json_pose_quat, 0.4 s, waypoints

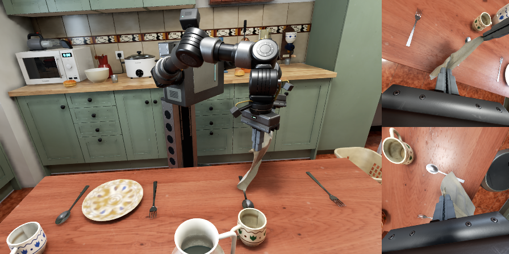R 649 -376 184, 0 0 -100, -97 26 0, 2. L 610 -206 189, 24 -42 -88, -60 -77 21, 2. Camera 922 -953 535, -64 65 -41, 73 68 -5
{"right": {"position": [0.649, -0.376, 0.184], "rotation": [0.002, 0.609, -0.793, -0.001], "gripper": 0.002}, "left": {"position": [0.610, -0.206, 0.189], "rotation": [0.169, 0.924, -0.290, 0.184], "gripper": 0.002}}

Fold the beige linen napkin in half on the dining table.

{"right": {"position": [0.715, -0.359, 0.134], "rotation": [0.000, 0.606, -0.795, 0.002], "gripper": 0.000}, "left": {"position": [0.677, -0.188, 0.138], "rotation": [0.169, 0.907, -0.283, 0.261], "gripper": 0.006}}
